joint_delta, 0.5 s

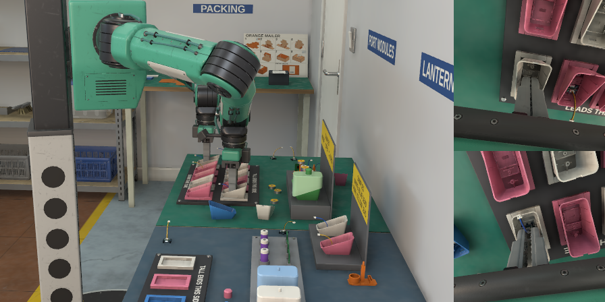R joints 86 63 -123 133 -118 65 -80, 361 -280 838, 0 1 -100, 39 92 1, 7. L joints 60 21 -94 121 58 -92 83, 349 8 835, -1 1 -100, -30 -95 -1, 0. Torso joints 677. Base. Camera -44 -1805 1382, 24 93 -27, 97 -24 1

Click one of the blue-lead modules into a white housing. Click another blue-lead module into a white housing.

R500497492498491494439502 L498501498498497502498499 B500500500
